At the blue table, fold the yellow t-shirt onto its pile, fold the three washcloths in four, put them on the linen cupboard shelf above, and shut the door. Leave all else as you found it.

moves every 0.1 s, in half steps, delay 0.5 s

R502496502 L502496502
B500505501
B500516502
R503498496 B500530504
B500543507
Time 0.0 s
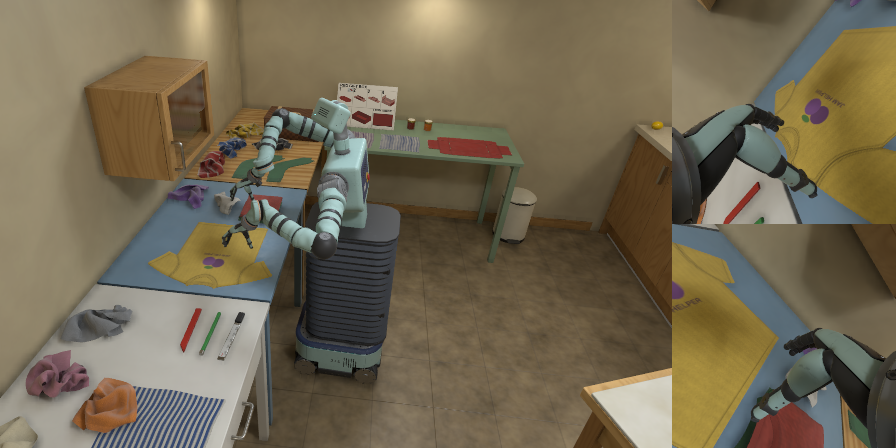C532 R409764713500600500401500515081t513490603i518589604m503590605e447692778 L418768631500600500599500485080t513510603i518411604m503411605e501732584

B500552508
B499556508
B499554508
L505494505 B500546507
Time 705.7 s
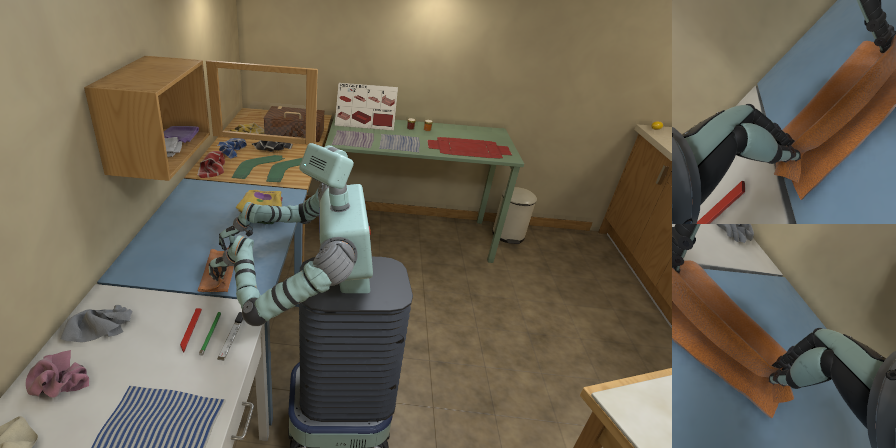C532 R399793659494600494400494494001t512531606i518545606m503544606e478776709 L400793614493599509600507493001t513471606i517457606m503458607e449767538

R472480498 L474482499
R472484498 L474484499
R472484498500500502500 L474484497502500502500
R472486498499500504500 L474486497
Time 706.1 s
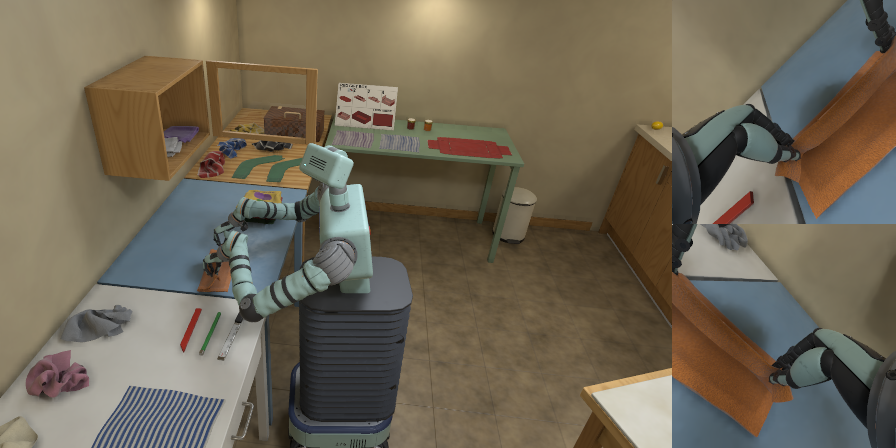C532 R394789659494600492400493494001t512531606i518545606m503544606e473773708 L395788614494599509600507493001t513471606i517457606m503458607e446764539

R474488499501500506500 L476488497501500504500
R478490497 L480490497
R486494498 L488494496499500504500
R492494499500500502500 L494496497
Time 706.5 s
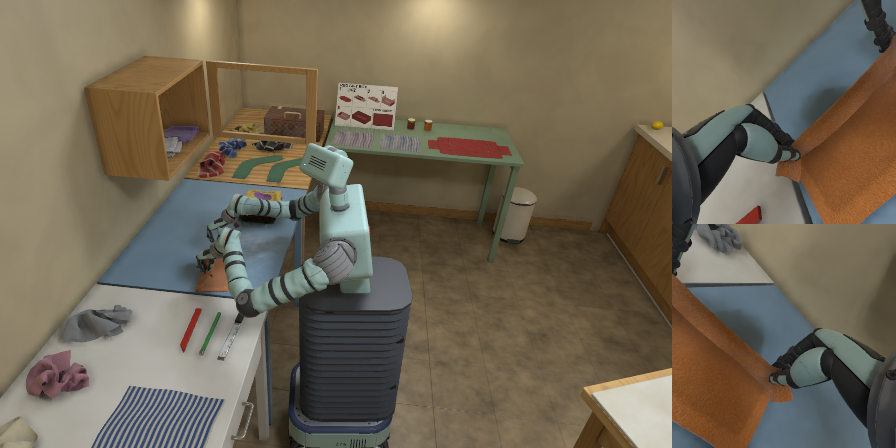C532 R387785659494600492400493494001t512531606i518545606m503544606e467771706 L388785614494599509600507493001t513471606i517457606m503458607e444760541

L498496498
hold
L502496498
hold
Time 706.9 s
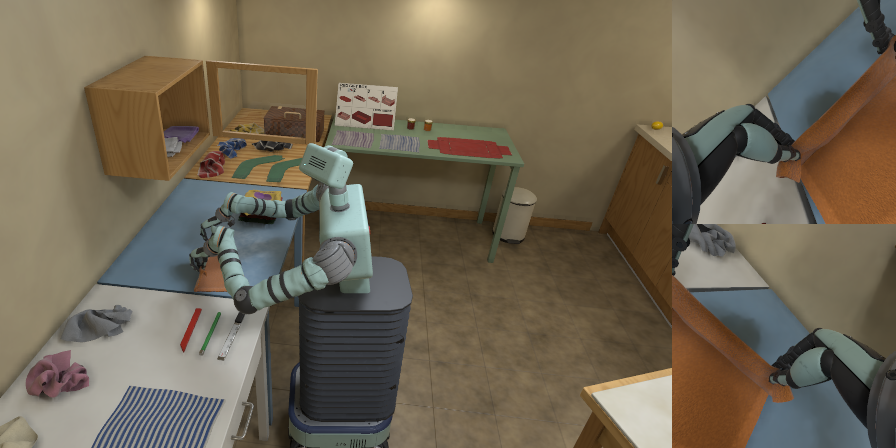C532 R381783659491599492401491494001t512531606i518545606m503544606e464769704 L383783613492599510599509493001t513471606i517457606m503458607e442758542

hold
hold
hold
R504498499500500502500 L504498497
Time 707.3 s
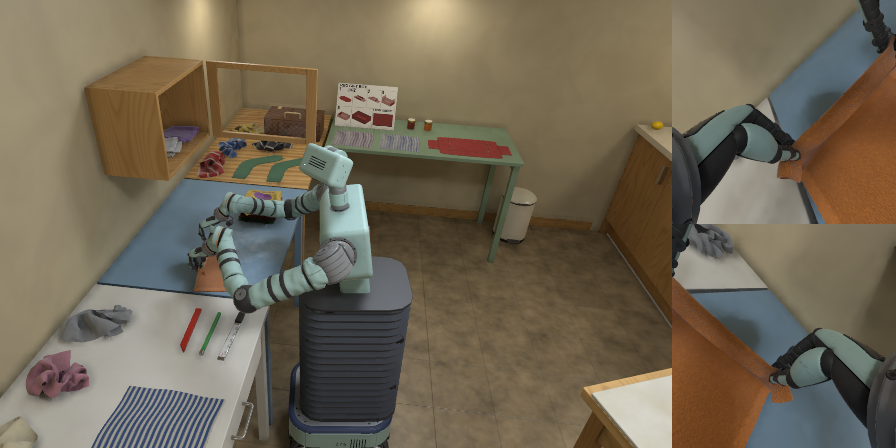C532 R379783659490599492401490494001t512531606i518545606m503544606e463769704 L381783613491599509599510493001t513471606i517457606m503458607e442757542

R506500499 L506500497500500502500e499498494
R510502497500500502500 L510502497501500504500
R516504498501500504500 L514504498501500504500
R520508499501500506500 L516508498501500506500
R520510499499500506500 L518510498501500506500
R520510499499500506500 L520510499499500506500
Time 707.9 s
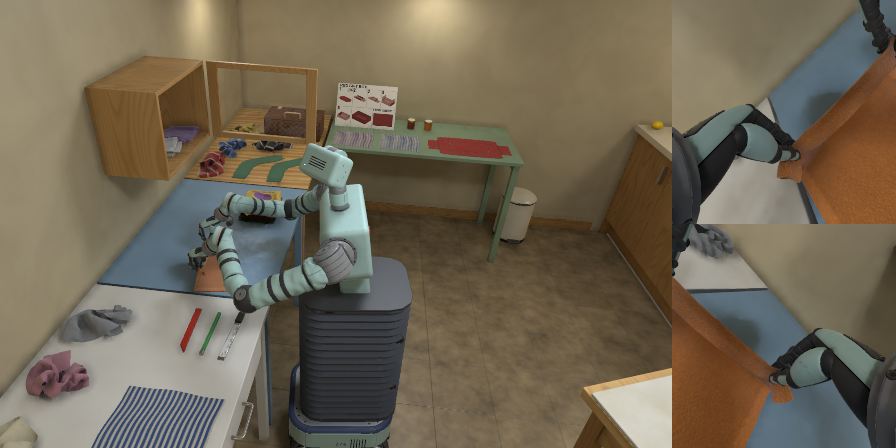C532 R379783659490599492401489494001t512531606i518545606m503544606e463769704 L381783613491599509599510493001t513471606i517457606m503458607e442757542

R522510499499500506500 L520510499499500506500
R522510499499500506500 L521510497501500506500
R522510499 L521512497
R520512499501500504500 L520512499499500504500
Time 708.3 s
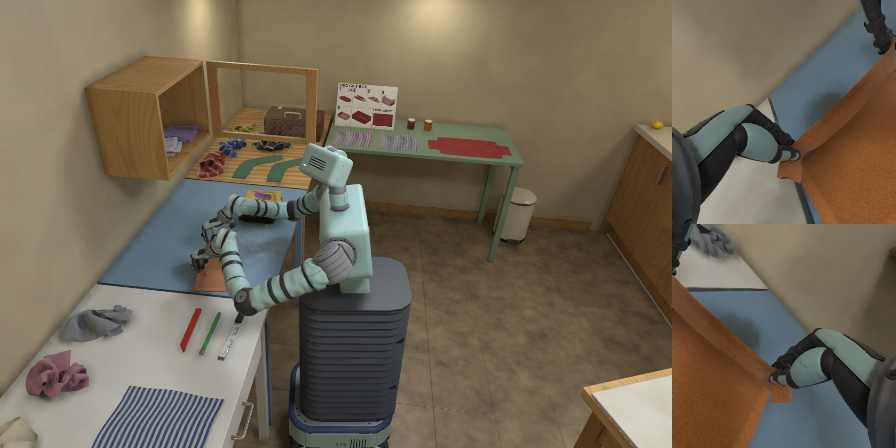C532 R382785659487599492401486494001t512531606i518545606m503544606e467771705 L384785613487599510599514494001t513471606i517457606m503458607e443759540

R520512499501500504500 L520512499499500504500
R520512499499500504500 L520512499499500504500
R520512499499500504500 L520512499501500504500
R520512499499500504500 L520512499501500504500
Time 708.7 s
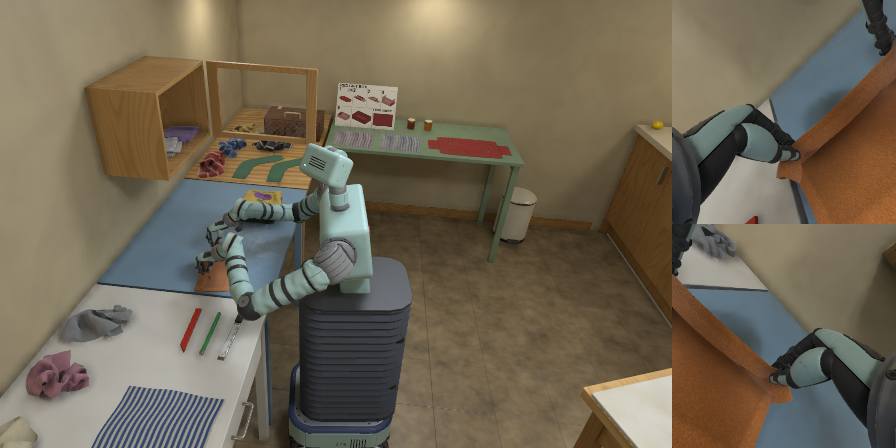C532 R386788659482598492402482494001t512531606i518545606m503544606e472774706 L388788613482598510598518494001t513471606i517457606m503457607e445763538

R520512499 L518512498
R520512501500500502500 L518512498500500502500e505506495
R518512500 L518512498e505504495
R516510498500500502500 L516510498500500502500
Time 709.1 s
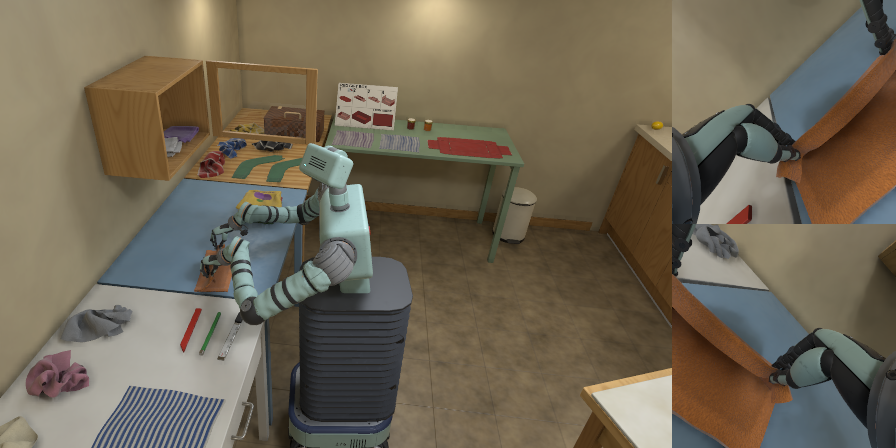C532 R390791659479598492402479494001t512531606i518545606m503544606e478777707 L392791613480597510598521493001t513471606i517457606m503457607e448766537

R514508498 L514508498
R510504499 L510506497
R506500499 L506502499
hold
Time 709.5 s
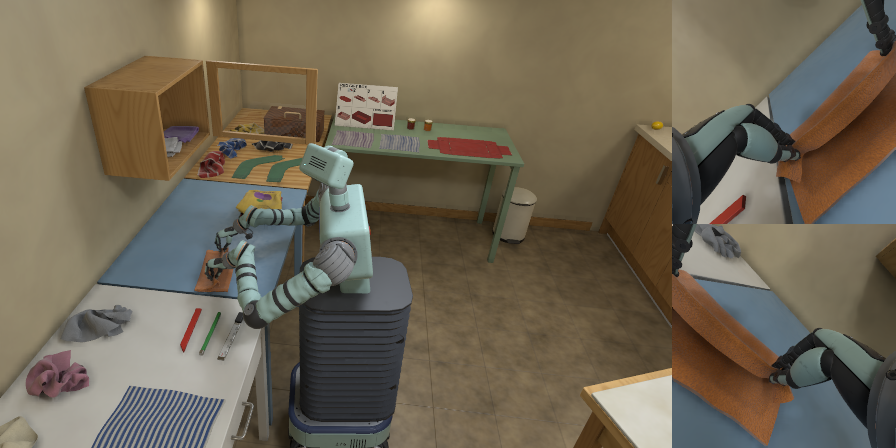C532 R394795659477597491403477494001t512531606i518545606m503544606e483779708 L395794614478597510597523494001t513470606i517457606m503457607e450769536

L502498498
hold
hold
hold
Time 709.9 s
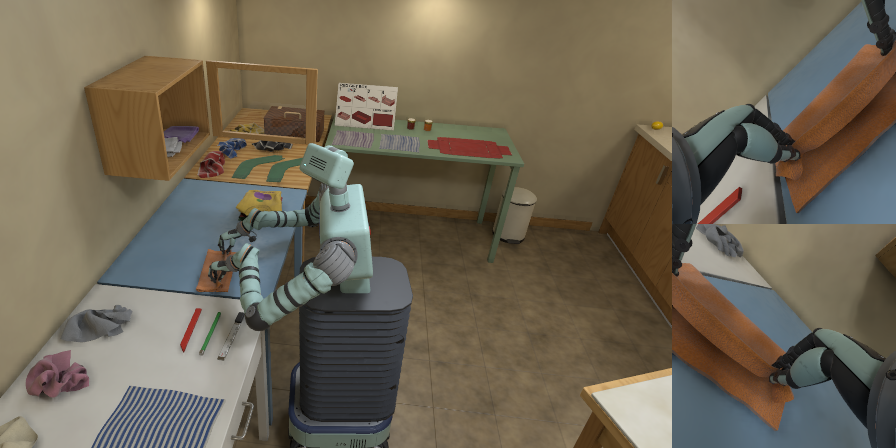C532 R397797659476597491403476494001t512531606i518545606m503544606e486780708 L398797613477597510597524494001t513470606i517457606m503457607e451770536

R502496500502498498500 L502496498500502498500
R502496500503494494500 L502494498499504494500
R502494498501492490500 L504492499499506490500
R500492500502490486500 L504492499498508486500
R500492500504488484500 L504492497498510486500
R500492500504488484500 L504492497498510486500
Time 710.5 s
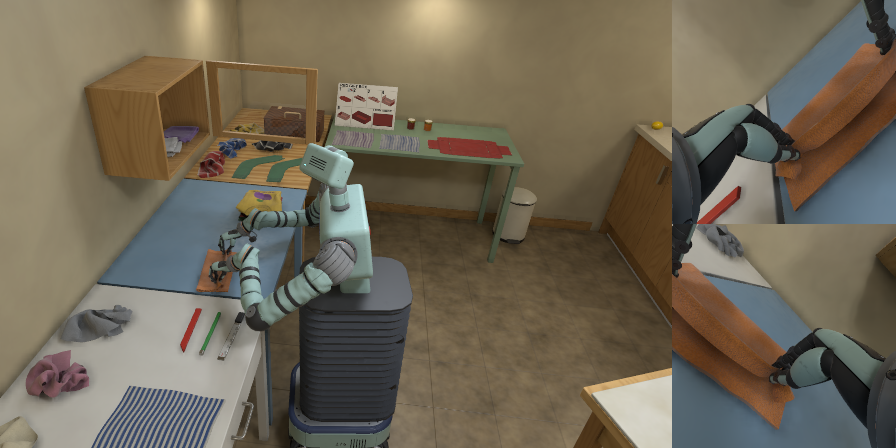C532 R397797659477597491403476494001t512531606i518545606m503544606e487780708 L398797614477597510597524493001t513470606i517457606m503457607e452771536

R500492500502490484500 L506492499498510486500
R502494500502490484500 L504492499498510486500
R502494500502490488500 L504492497498508488500
R500494498501494492500 L504494497499506490500
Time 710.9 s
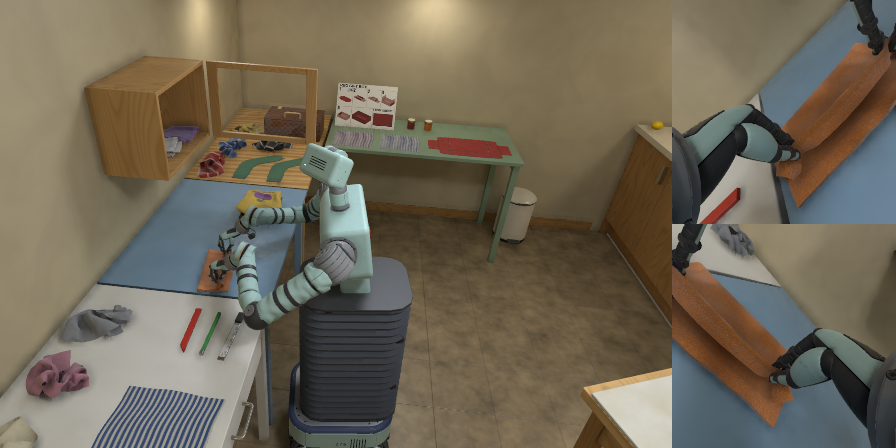C532 R397797659486599492402485487001t512531606i518545606m503544606e483777710 L399796614486599510598515488001t513471606i517457606m503457607e450769535

R502494498503496494500
R502496500
R502496500500500500500
hold
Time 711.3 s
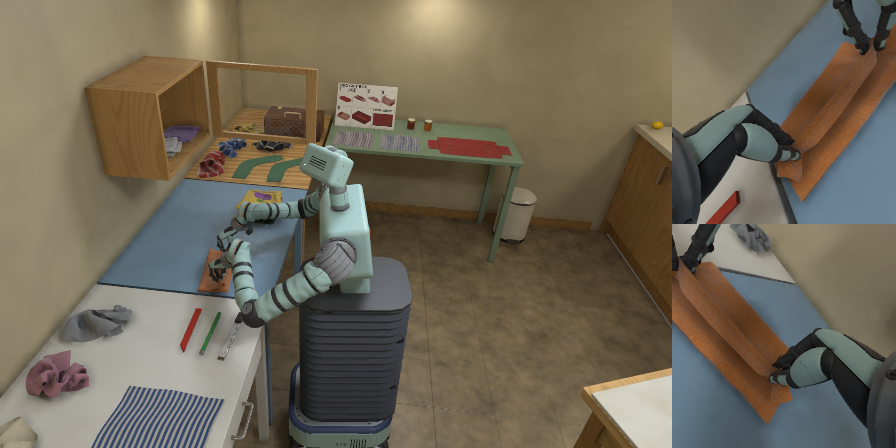C532 R398796659498600493402496479001t513531606i518545606m503544606e478772712 L400796614498600509598504480001t514471606i517457606m503458607e448766535

Rt501518494 Li499510496
Rt501509497i500495498m500502499 Lt500488496i500502499m501499498
Rt500492500i500511501m500513500 Lt499506499i501487501m500485500
Rt500481499i500522499m500523500 Lt499518499i500476500m501476500
Rt500478499i499521499m500518500 Lt499521498i500478499m501480499
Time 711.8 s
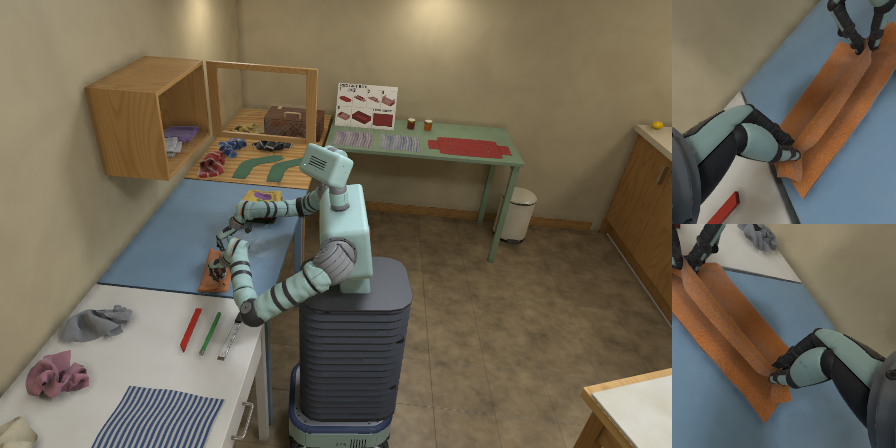C532 R398796659501600494403500477001t513531606i518545606m503544606e476771713 L401795614501600509598501478001t514471606i517457606m503458607e448765535

Rt500485499i500515498m500513499 Lt500515498i500485498m500486498
Ri500506499 Lt500506499i500494499m500494499
hold
hold
hold
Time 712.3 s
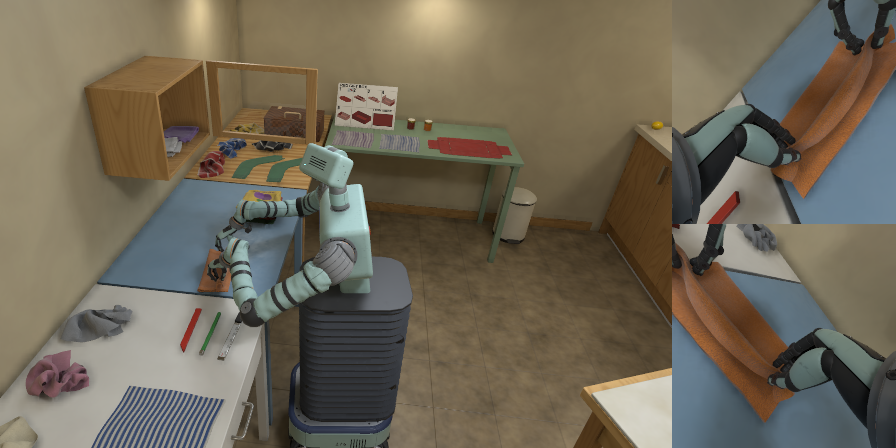C532 R398796659501600494403500477018t513524606i518555607m503556606e476771713 L400795614501600509598501479018t513476606i518446607m503445607e448765535

hold
hold
hold
hold
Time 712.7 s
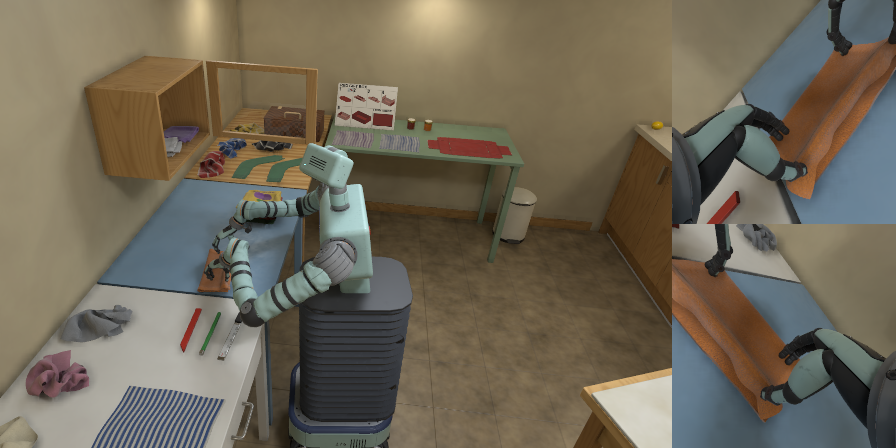C532 R398796659501600494403500477047t513510605i518569605m503569605e476771713 L401795614501600509598501479046t513490605i518432605m504431605e448765535

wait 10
R500496498 L500496498
R500494498500500502500 L498494498500500502500
R498492498499500504500 L496492497499500504500
R498492498499500506500 L496492499499500506500
R498492498499500506500 L494494499499500506500
R498494500501500506500 L494494499501500506500
R498494498501500508500 L496494497501500506500
R498496498499500506500 L498496498499500506500
R498500498499500504500 L498502500499500506500
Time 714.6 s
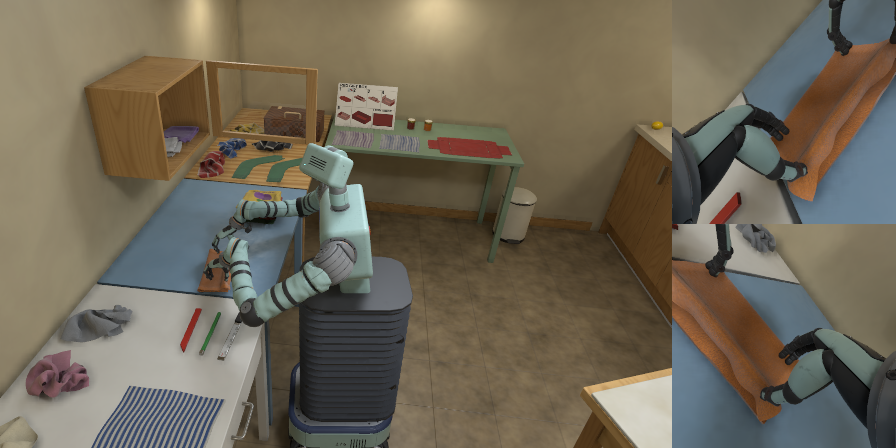C532 R397795659500600493403498477047t513509605i518569605m503569605e476771713 L400795613500600509598502479046t513490605i518432605m504431605e448765535

R498504498 L498506500
R500510498 L498510498
R500512498 L500514498e499498496
R502512498 L504514499
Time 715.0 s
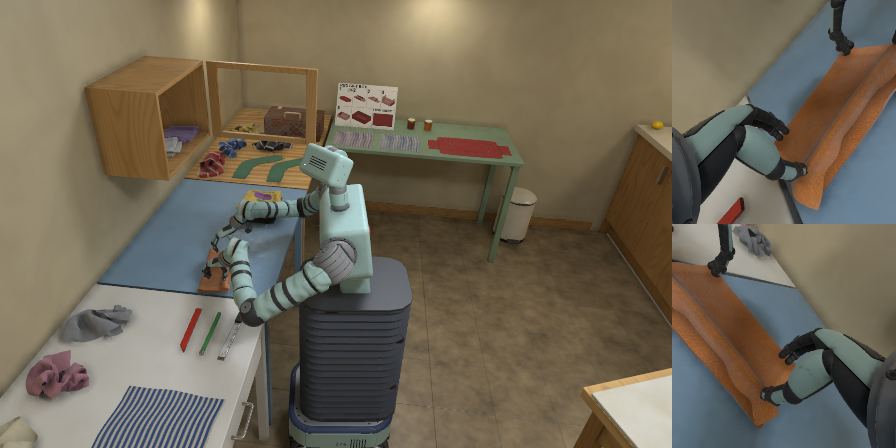C532 R396794659495600493403493477047t513509605i518569605m503569605e477771713 L398794614495600509597506479046t513490605i518431605m504431605e448765535

R506512499 L506510499
R508510499 L508510499
R510508499 L508508497
R508506499 L506504497
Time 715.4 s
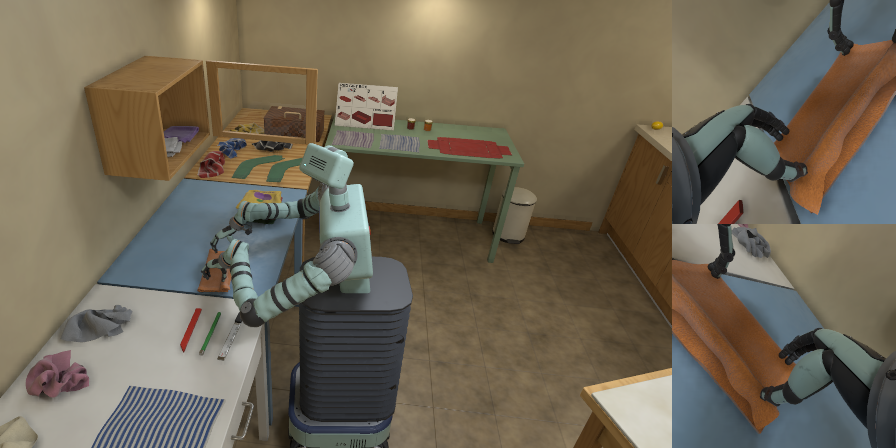C532 R395796659493600493403492477047t513509605i518569605m503569605e478773712 L397796614493599508597509478046t513490605i518431605m504431605e448766535

R504504499 L506502499
hold
hold
Rt501500500
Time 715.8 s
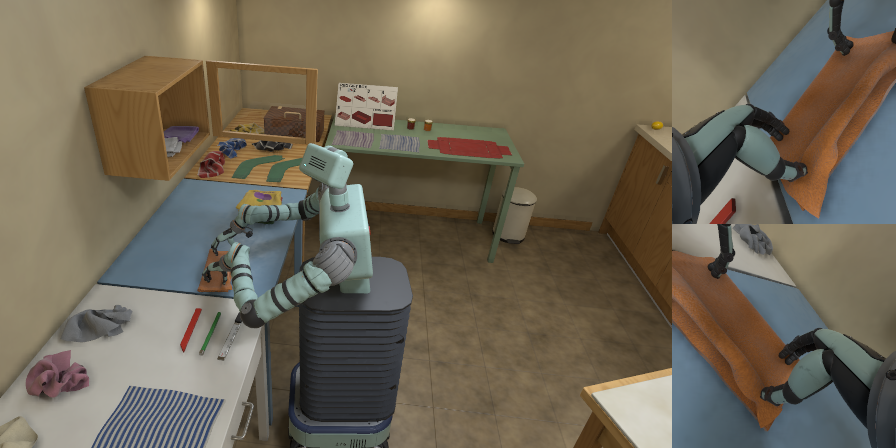C532 R396799659493600493403492477046t513510605i518569605m503569605e479774712 L398799614493599508597509479046t513490605i518431605m504431605e448766534

hold
hold
L502492498t500494500i500506500m500506500
L502488498t500489500i500511500m500511500
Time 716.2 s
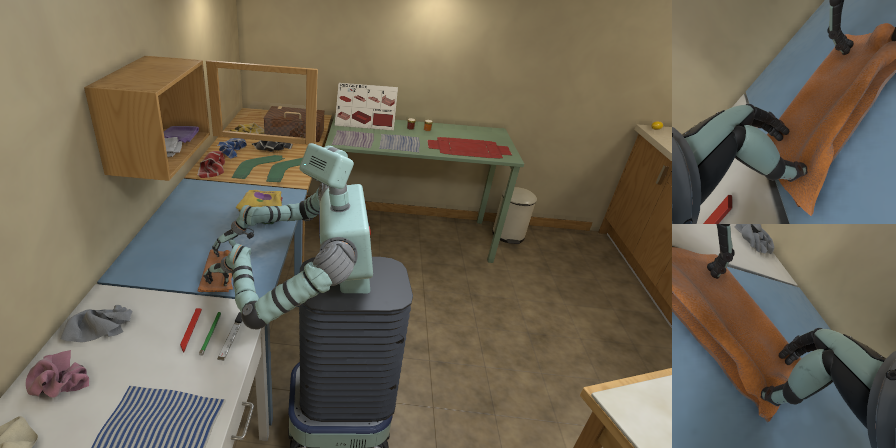C532 R397800659493600493403492477046t512510605i518569605m503569605e480774712 L399801614493599508597509479046t513490605i518431605m504431605e449767534

L504480499t501486498i500509499m500504499
L506476497t502472491i499517495m500509497
L509478495500502500500t500499500i500502500m500503500
L510480497t500499500i500503500m500503500
L515484496500502498500t501490497i500509498m500506499
L517486492498502498500t499507502i500497501m500500501
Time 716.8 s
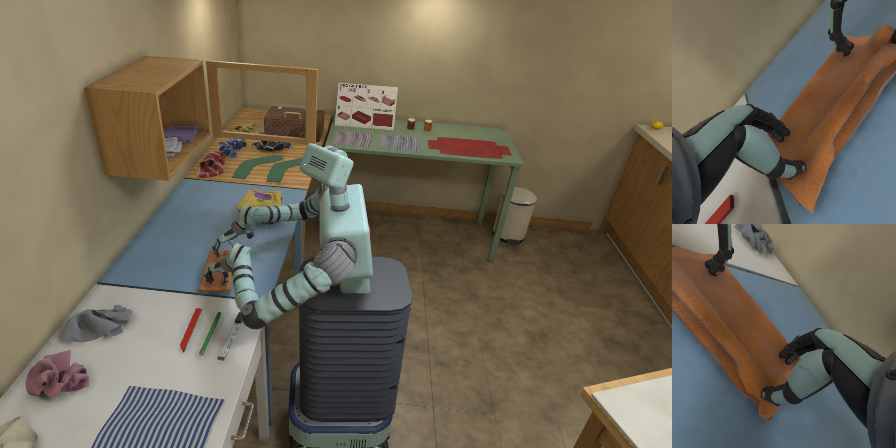C532 R397800659493600493403492477046t512510605i518569605m503569605e480774712 L399800614493599508597509479035t513485605i518437605m504437605e449767534

L521486491498502498500
L524488489498502498500t499512503
L528492488498502498500
L528494488
